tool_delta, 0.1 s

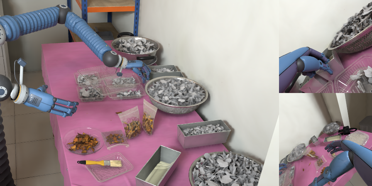R -249 654 1121, 34 41 85, 85 26 -46, 116, tips 15 -27 139, 23 111 142, 6 111 142, -11 111 137. L 86 901 1771, 50 86 12, -83 51 -21, 0, tips 15 -35 144, 25 -48 142, 6 -51 141, -9 -34 59. Camera 955, 3 49 87, 100 -6 0

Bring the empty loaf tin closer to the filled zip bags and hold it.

R500500500500500500500 L500499498500500500500t503476497i496513494m499509496r500499499
